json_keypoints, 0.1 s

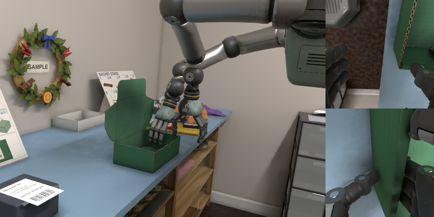R 573 -101 37, 13 34 -93, -7 94 33, 5, tips 0 -10 142, 23 14 146, 0 13 146, -23 12 146. L 441 -90 91, 2 -10 -99, 100 1 2, 91, tips 0 55 145, 23 -54 147, 0 -54 147, -23 -54 147. Base. Camera 115 974 391, 38 -91 -18, -91 -40 8
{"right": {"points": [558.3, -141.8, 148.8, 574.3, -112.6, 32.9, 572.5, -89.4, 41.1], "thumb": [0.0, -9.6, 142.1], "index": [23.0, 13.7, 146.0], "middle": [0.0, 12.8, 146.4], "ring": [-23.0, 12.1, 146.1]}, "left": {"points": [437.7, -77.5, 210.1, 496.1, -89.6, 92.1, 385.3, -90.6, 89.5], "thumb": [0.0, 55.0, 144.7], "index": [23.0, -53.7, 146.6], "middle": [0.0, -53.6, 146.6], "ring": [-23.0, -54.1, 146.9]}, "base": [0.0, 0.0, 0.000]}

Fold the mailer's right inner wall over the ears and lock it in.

{"right": {"points": [558.6, -141.9, 148.0, 574.2, -110.1, 32.9, 572.8, -91.3, 39.6], "thumb": [0.0, -2.9, 139.6], "index": [23.0, 8.3, 143.8], "middle": [0.0, 6.3, 143.9], "ring": [-23.0, 3.3, 142.4]}, "left": {"points": [439.1, -75.1, 192.0, 495.6, -86.7, 72.8, 383.8, -87.5, 72.4], "thumb": [0.0, 55.4, 145.1], "index": [23.0, -53.9, 146.5], "middle": [0.0, -53.7, 146.5], "ring": [-23.0, -54.0, 146.9]}, "base": [0.0, -0.1, 0.000]}
